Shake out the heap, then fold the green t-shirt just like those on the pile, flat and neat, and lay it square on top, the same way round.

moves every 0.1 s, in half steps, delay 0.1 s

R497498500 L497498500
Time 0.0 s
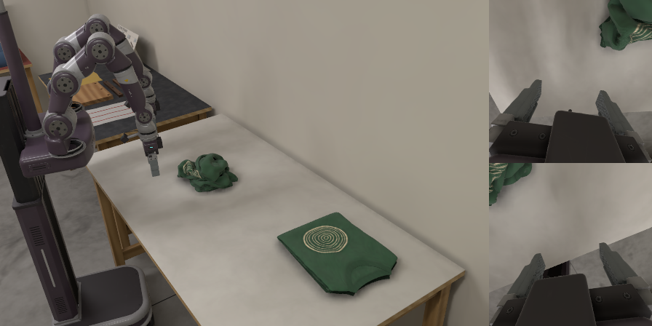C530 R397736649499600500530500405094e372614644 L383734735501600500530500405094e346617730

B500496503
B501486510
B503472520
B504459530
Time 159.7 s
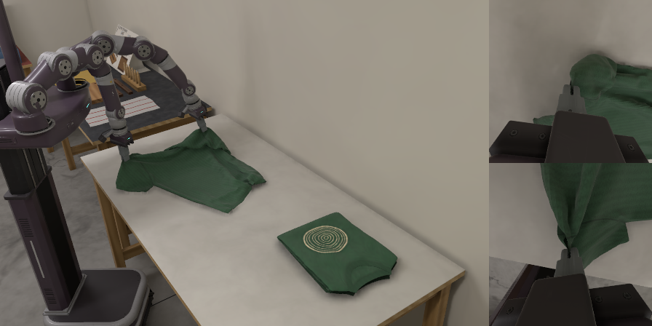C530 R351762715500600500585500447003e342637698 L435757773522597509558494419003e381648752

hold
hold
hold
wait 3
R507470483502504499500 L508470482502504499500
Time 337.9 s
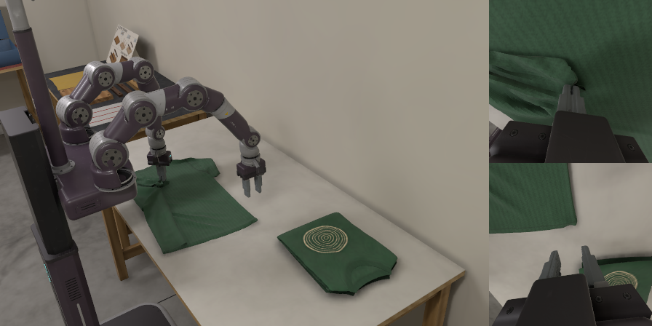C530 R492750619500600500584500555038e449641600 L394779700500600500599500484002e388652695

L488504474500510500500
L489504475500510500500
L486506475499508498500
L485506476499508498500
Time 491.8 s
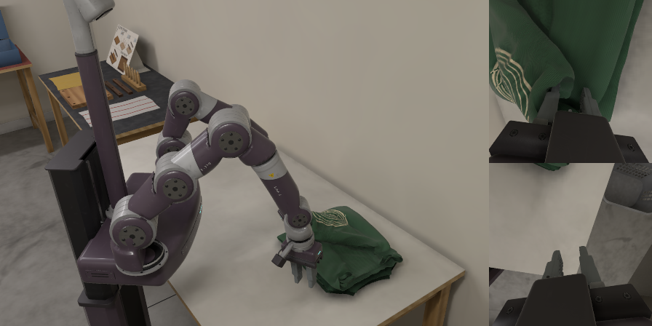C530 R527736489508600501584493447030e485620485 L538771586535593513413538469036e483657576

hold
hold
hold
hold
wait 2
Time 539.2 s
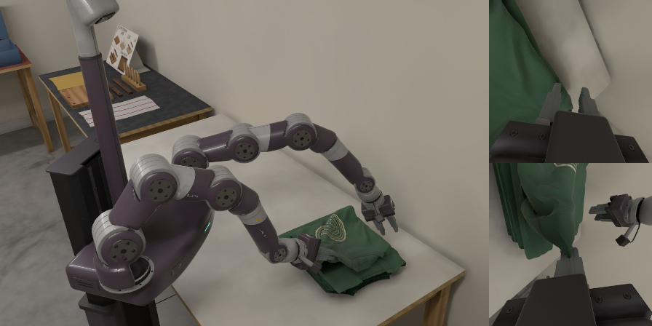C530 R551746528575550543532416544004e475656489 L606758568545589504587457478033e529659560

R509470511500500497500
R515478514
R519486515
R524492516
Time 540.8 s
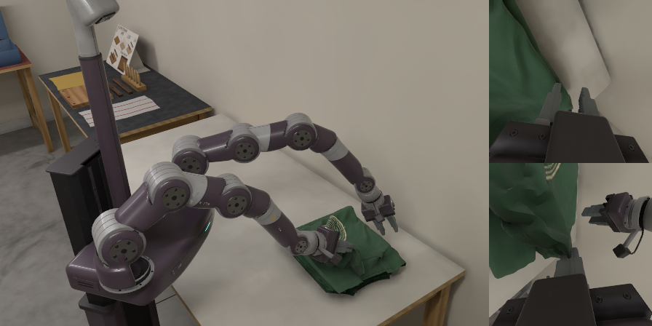C530 R565748536576549543531415543004e481666492 L606758568545589504587457478033e529659560

hold
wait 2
R496510495
R496522493
R494528490500500500500
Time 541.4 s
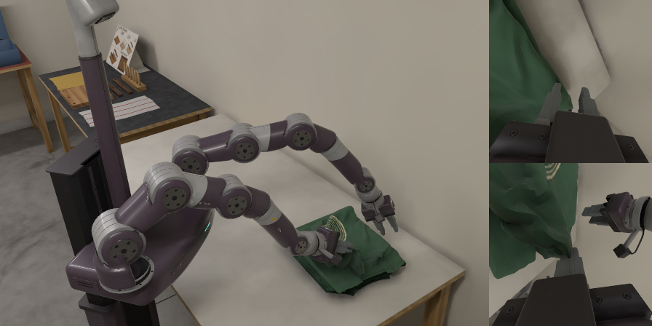C530 R565750536576550543531415544004e481668492 L606758568545589504587457478033e529659560

R492526488
R488526486
R487522485
R486522483
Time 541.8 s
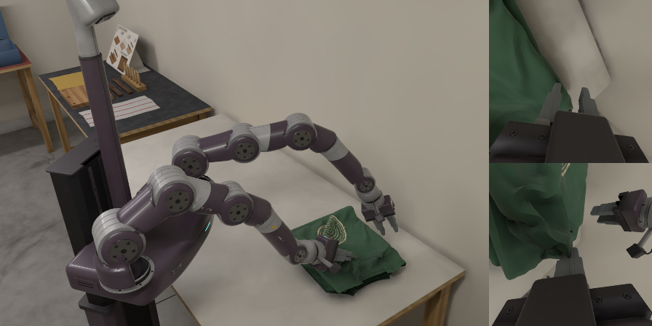C530 R564756534575550543531415543004e481672491 L606758568545589504587457478033e529659560

R484520482
R484518482
R483520483
R483520483501502502500
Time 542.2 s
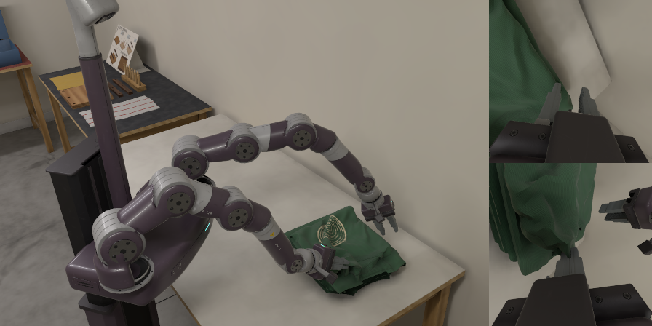C530 R561761530575550543531415543004e481675490 L606758568545589504587457478033e529659560

R483518480503504503500
R483518480505504503500
R481518482505504503500
R481516482505506503500
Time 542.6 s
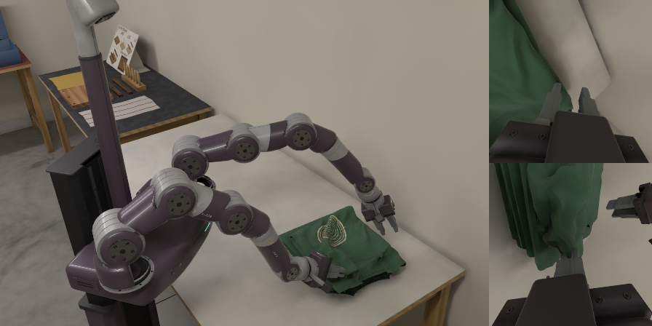C530 R557766526575550542534415540004e481677488 L606758568545589504587457478033e529659560

R483514483505506503500
R486508491
hold
hold
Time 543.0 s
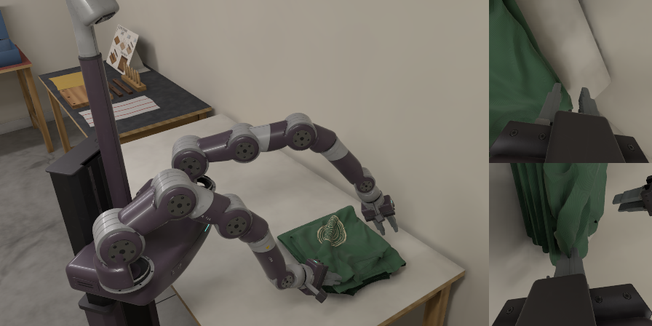C530 R555768524576550541537414536004e480678488 L606758568545589504587457478033e529659560

R499498498
hold
L494492500501502502509
L480466499504510505500
L465438499506518510516
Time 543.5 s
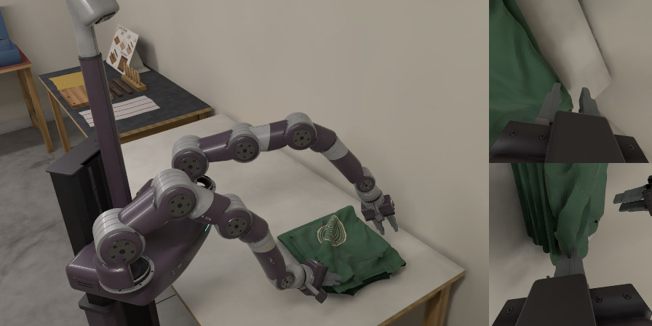C530 R555768524576550541537415537004e480678488 L604755568544590504587458475042e528656560

L455426497509522513500
L449428497509522513508
L446432496510522515500
L442434497509522516507
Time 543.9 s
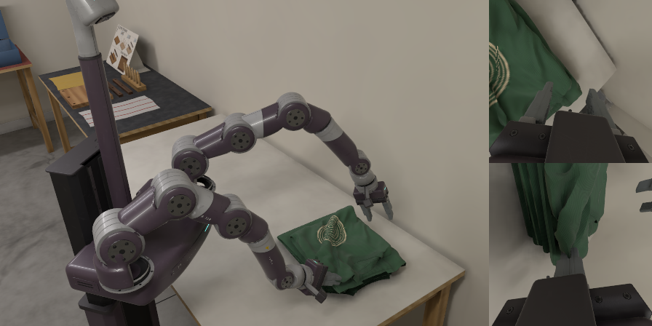C530 R555768524576550541537415537004e480678488 L594740568536593504585469458058e523639560

L439436497508524515500
L436440497505526514506
L432442495505526514500
L431444494505526514506
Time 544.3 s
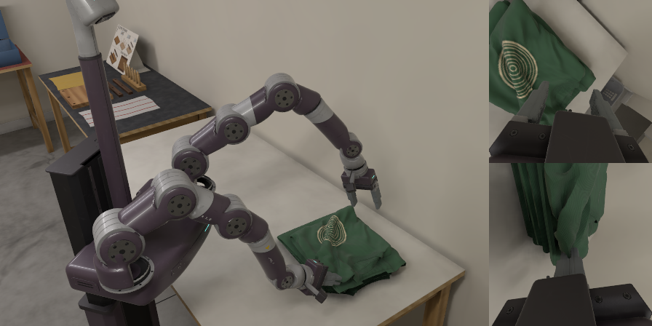C530 R555768524576550542537415537004e480678488 L581727567527596503578479442071e515625560

L428448494505526514500
L425452494503526516506
L424454495502526514500
L424456495503524513506
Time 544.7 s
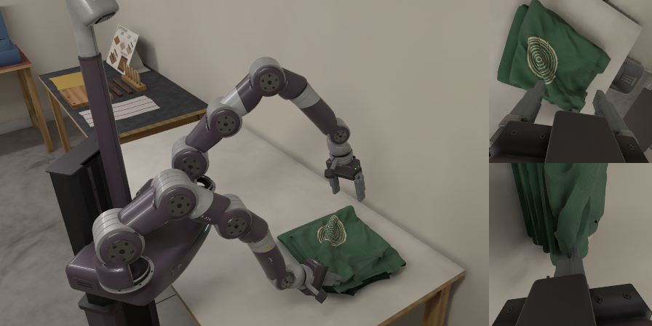C530 R555768524576550542537415537004e480678488 L566717566518598501567488427083e505613559

L421458495503524513500
L420458493503524513505
L420462493503522513500
L422466493502520511500
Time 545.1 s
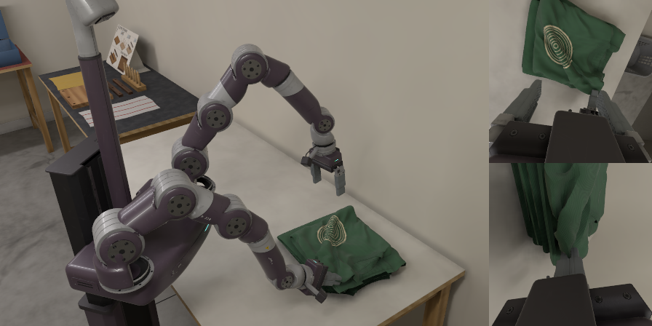C530 R555768524576550542537415537004e480678488 L550709565510599501554496416094e493604558

L451480495502514509500
L480492499
hold
hold
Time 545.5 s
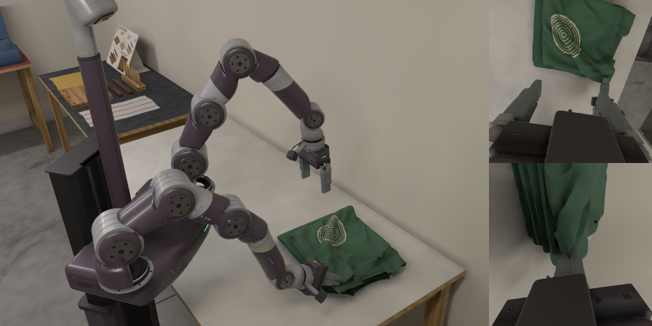C530 R555768524576550541537415537004e480678488 L544707565507600502549498413094e489602557

hold
R496496498502500499500
hold
hold
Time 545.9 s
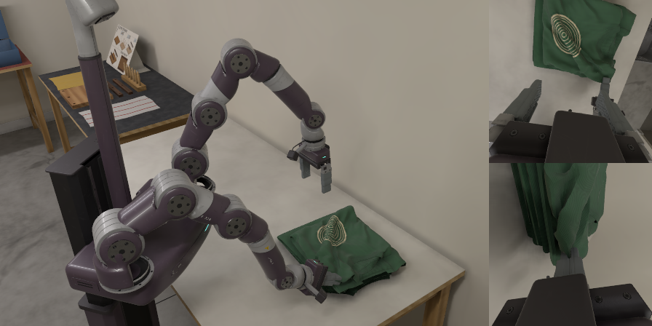C530 R555768524576550542537414536004e480678488 L543707565507600502549498413094e489602557

hold
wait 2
L496500495500498500494
L499514480498486501500
L502528466498474501492
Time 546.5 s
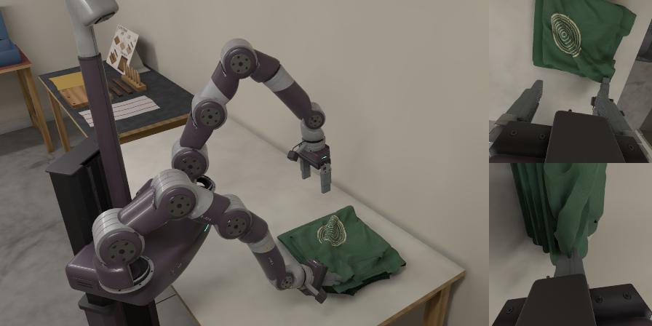C530 R555768524576550542537414536004e480678487 L544708563506600502553498415088e491602557

L504534459498468504500
L503534458498468504494
L501534459497468503500
R497498500 L501534459497468503494
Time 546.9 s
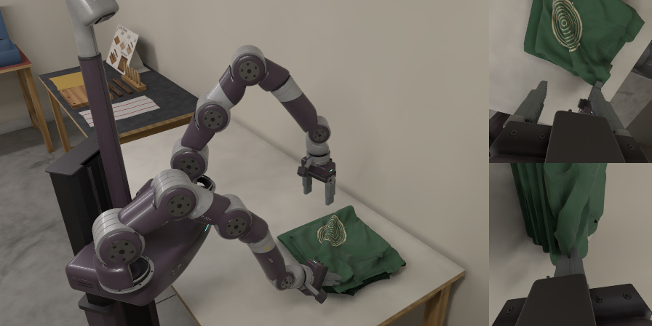C530 R555768524576550542537414536004e480678488 L545716555502600501572499431076e497607553

L501534459497468503500
L501532462498470504500
L500518476498482501500
L499504490
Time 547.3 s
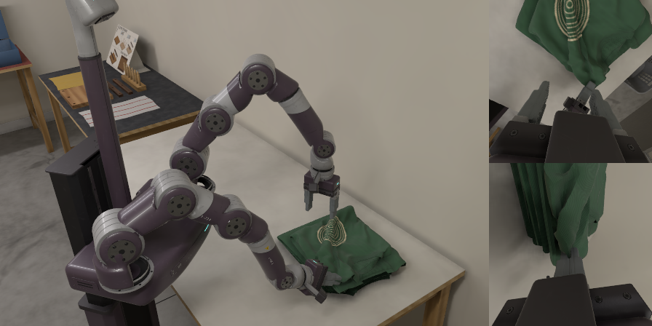C530 R555768524576550542537414536004e480678488 L546723547500600500585500447070e502611550

hold
L496496498500500500500
hold
hold
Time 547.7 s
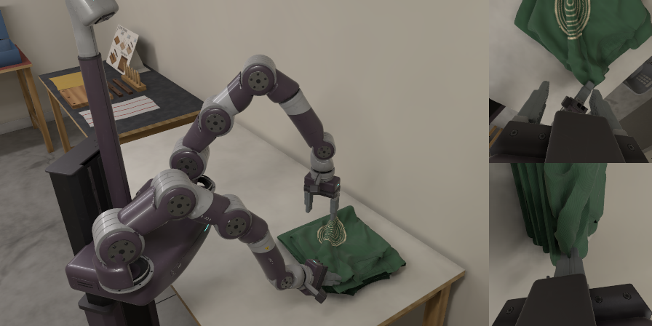C530 R555768524576550542537414536004e480678488 L546723547500600500585500447070e502611549

L489508523496506498497
L478518548493512495500
L476522558492514494496
L475524556493514492492
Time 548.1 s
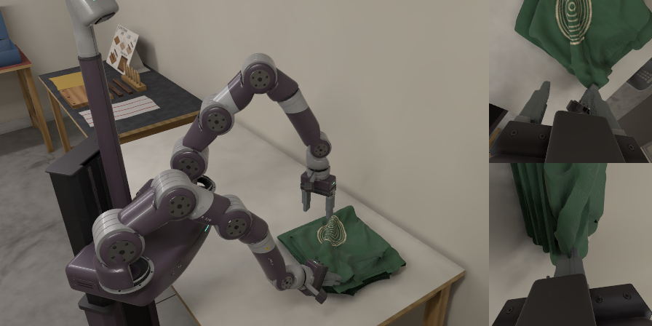C530 R555768524576550542537414536004e480678488 L543726556502600496581495441063e502611556

L476526555493514492500
L478526554493514492496
L478528551492514494500
L478530551492516494496
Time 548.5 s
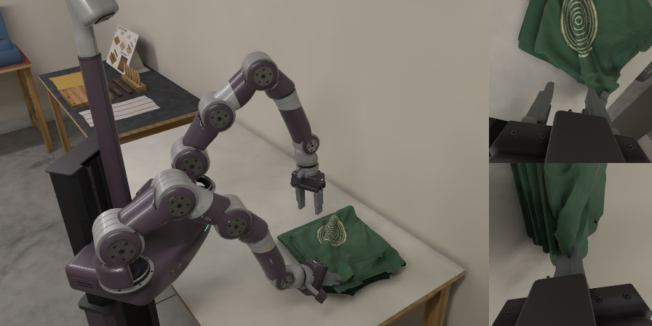C530 R555768524576550542537414536004e480678487 L538733568507599489574488434055e503614566

L480532550491518492500
L483536547492518491500
L483540544492516491500
L484542543491514489495
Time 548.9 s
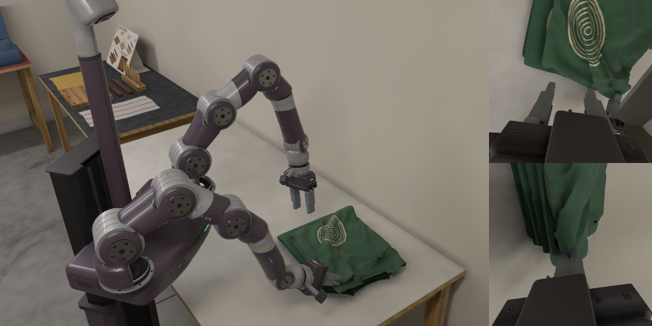C530 R555768524576550542537414536004e480678487 L535741579511598481564478426051e504621578

L486544542489514488500
L486546539489514488500
L488548535489512488500
L491550532489512488496
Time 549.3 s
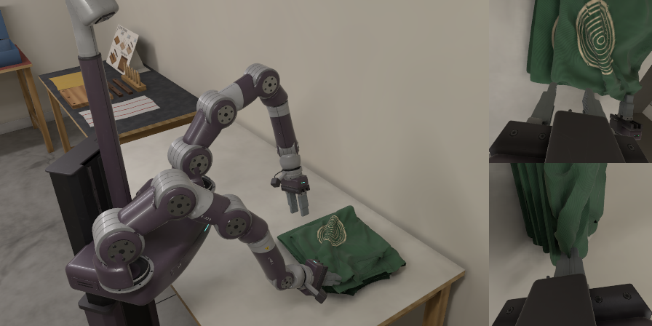C530 R555768524576550542537414536004e480678487 L533752588516594471554467423046e503633591

L492552528489514488500
L494550524489512488500
L496530514495506491500
L497508503500502497500
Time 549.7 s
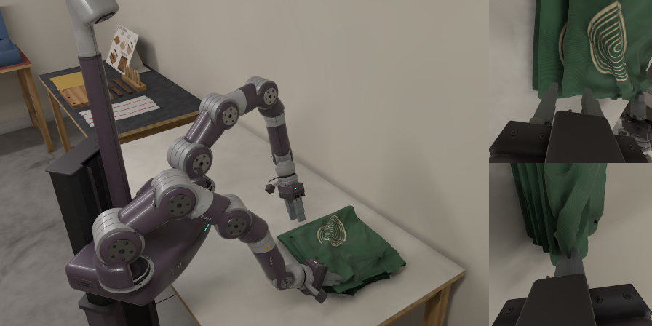C530 R555768524576550542537414536004e480678487 L532762593521590462545457422042e503644600

hold
hold
hold
hold
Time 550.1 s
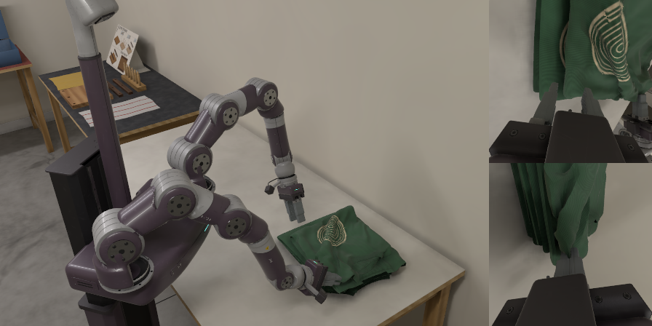C530 R555768524576550542537414536004e480678487 L532762593521591463545458421042e503644600

hold
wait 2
L497500497
L499510496
L501518492
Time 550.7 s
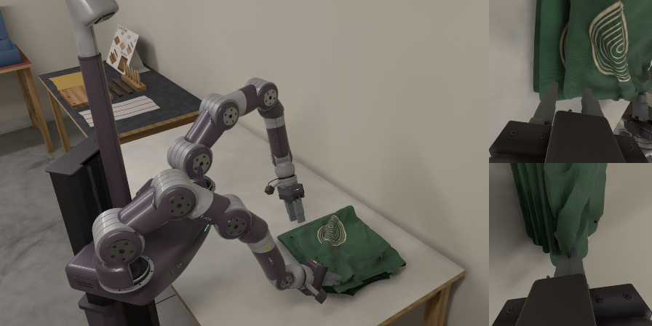C530 R555768524576550542537414536004e480678487 L532764592520591463545458421042e503645600

L502522490
L504522489
L502522487
L501520489
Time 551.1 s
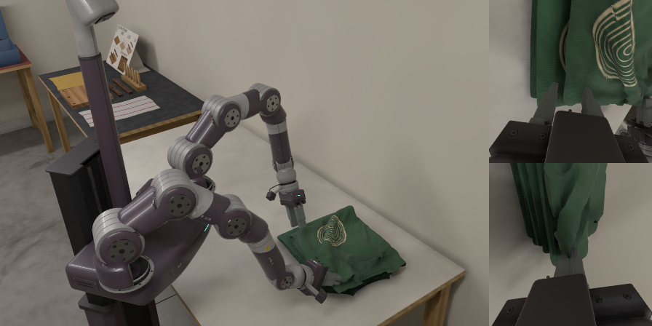C530 R555768524576550542537414536004e480678487 L533769590520591463545458421042e505650599

L502522490502500499500
L502520490
L500512494
hold
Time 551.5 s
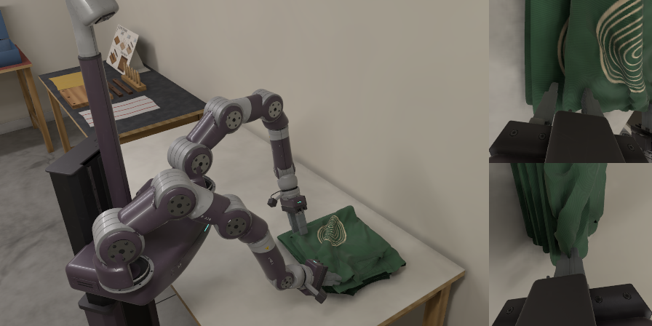C530 R555768524576550542537414536004e480678487 L534773589521591463545458421042e506654598

hold
hold
L499498496500500500492
hold
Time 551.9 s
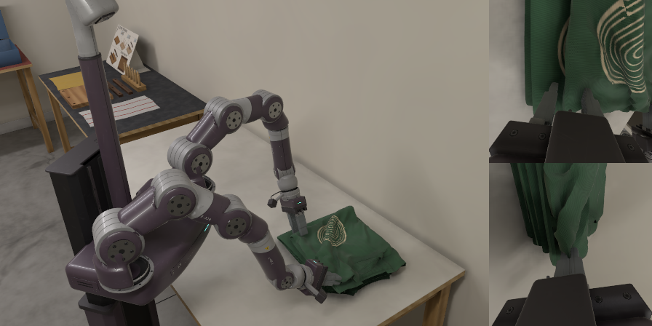C530 R555768524576550542537414536004e480678487 L534773589521591464545458421033e507654598

L499500496500500500492
L500500497
L500500497500500500492
L499500496
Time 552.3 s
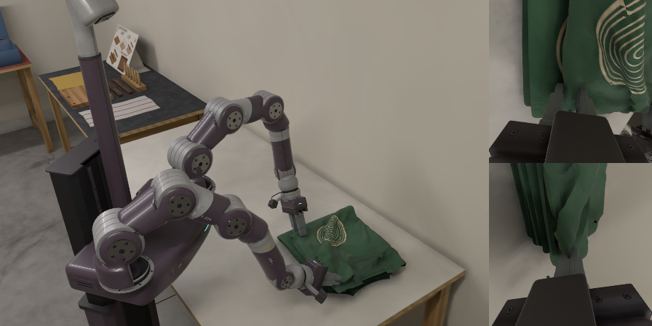C530 R555768524576550542537414536004e480678487 L534774588521591463545458421017e507655598

L499500496502500499493
hold
L499498496500500500496
hold
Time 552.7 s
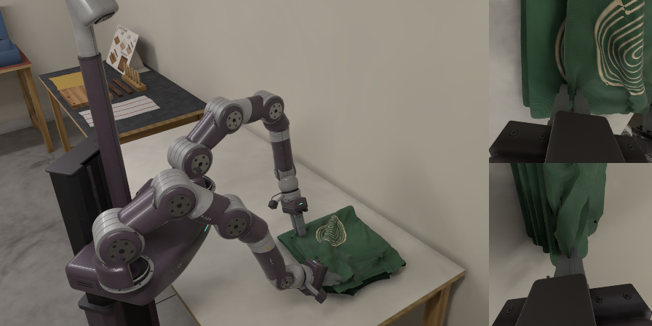C530 R555768524576550542537414536004e480678487 L535773588521591464545458421007e507654597

L497500497500500500497
hold
L496502498
hold
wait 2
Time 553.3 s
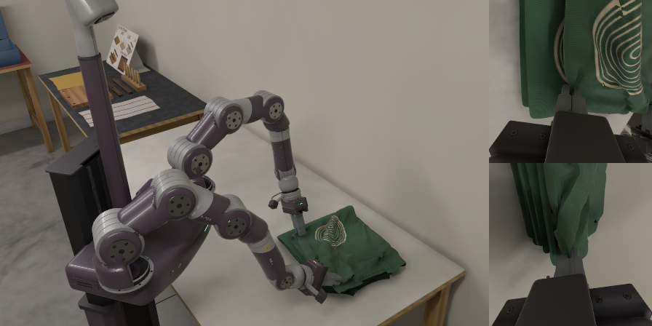C530 R555768524576550542537414536004e480678487 L535773588521591464544458421005e507654597

L494494500
L493486501
L491482502498500501500
L490480504
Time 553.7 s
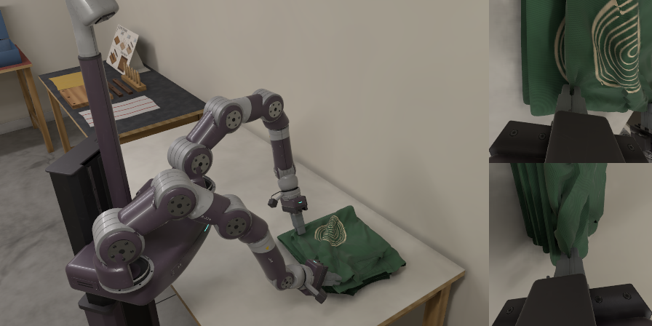C530 R555768524576550542537414536004e480678487 L534771588521591463545458421005e506652597

L486482505
L482486507
L481492509
L481496509
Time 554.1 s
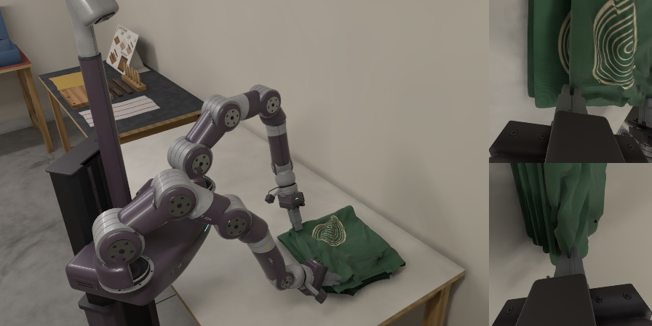C530 R555768524576550542537414536004e480678487 L531769590521591463545458421005e504650599

L481496509
L479496510
L479498510
L479498510
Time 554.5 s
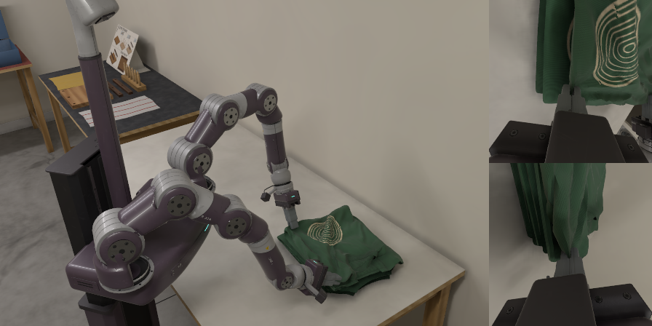C530 R555768524576550542537414536004e480678487 L527768592521590463545457421005e502649601

L481504509
L484510506
L487512506
L488512508
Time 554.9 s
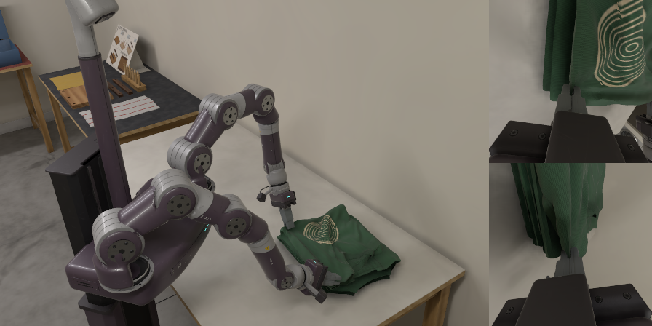C530 R555768524576550542537414536004e480678487 L524770594521590463545457421005e500651603

L491508505
hold
hold
hold
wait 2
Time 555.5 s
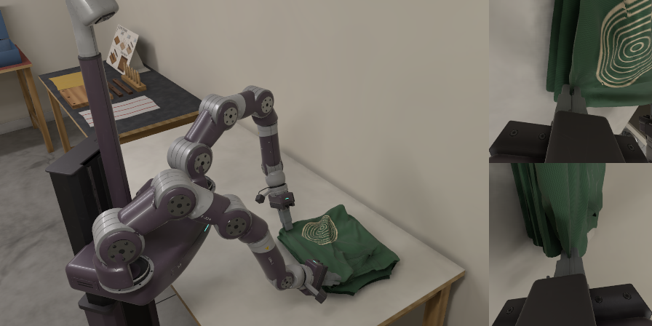C530 R555768524576550542537414536004e480678487 L524772594521590463545457421005e500652604

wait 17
L498498501501500502510
L498500501501500502517
L499500498
L500500497
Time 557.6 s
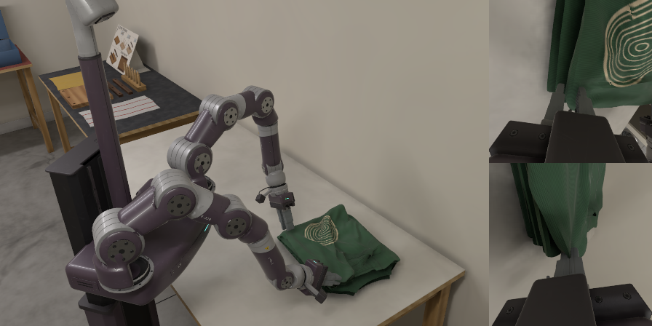C530 R555768524576550542537414536004e480678487 L524772594520591463545458421022e500653604

hold
hold
hold
hold
L497476508502498499503
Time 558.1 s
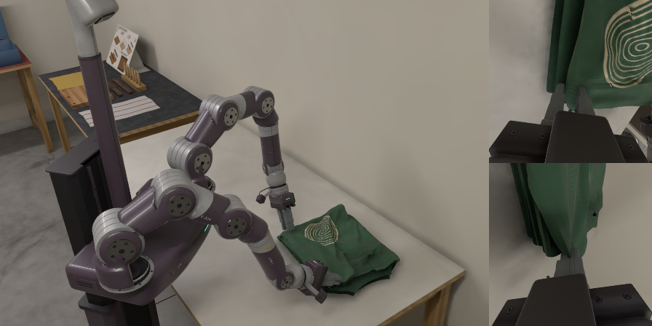C530 R555768524576550542537414536004e480678487 L524772594520591463545458421022e500653604

L499456517500498497507
L504448520502500499500
L513450521503500497505
L524456524506500498500
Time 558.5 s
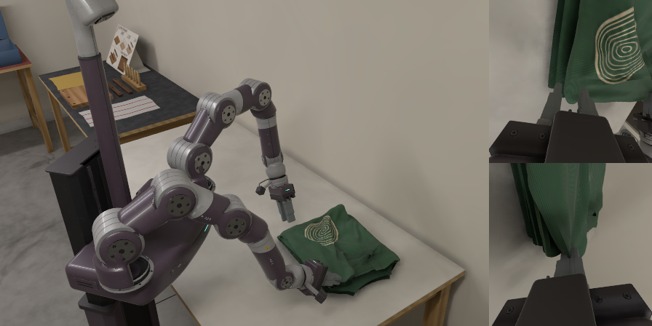C530 R555768524576550542537414536004e480678487 L526762599522591465545459421034e498644603

L530462525506498498505
L535464528507498496500
L538470528507498496505
L541476528507500496500
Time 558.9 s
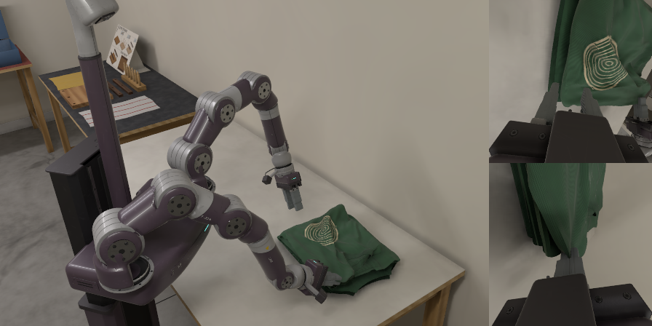C530 R555768524576550542537414536004e480678487 L535754606525592470545462419044e498639602

L542480530507500496500
L546486529506498495500
L548490525503498492504
L549492523505498490500
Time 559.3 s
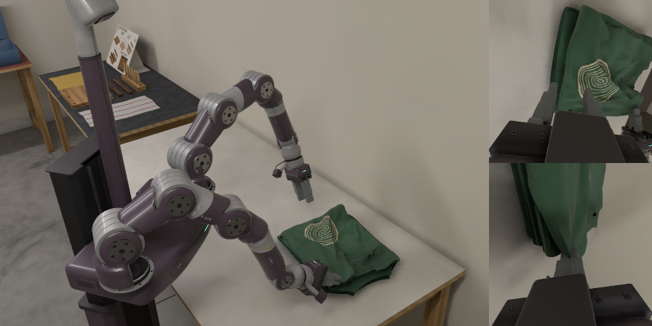C530 R555768524576550542537414536004e480678487 L544752611528592474544463418048e501640601

L551494522508498491500
L553496518506498492500
L549496513503498492500
L529496509503498495500
